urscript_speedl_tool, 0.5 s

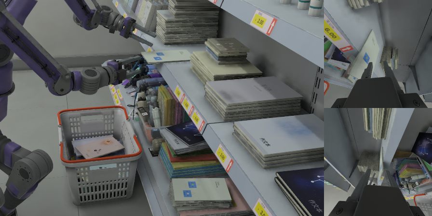R -76 538 1488, 64 1 77, 0 100 -1, 44. L -27 504 1712, 88 33 -34, 32 -94 -9, 32. Camera 1040, 1 43 90, 100 -3 0

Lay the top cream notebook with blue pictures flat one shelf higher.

speedl(in_tool([0.010, -0.006, -0.018, 0.00, 0.00, 0.00]), a=5) # right
rq_move(116) # right
speedl(in_tool([-0.016, 0.006, 0.146, 0.29, 0.21, -0.06]), a=5) # left
rq_move(154) # left
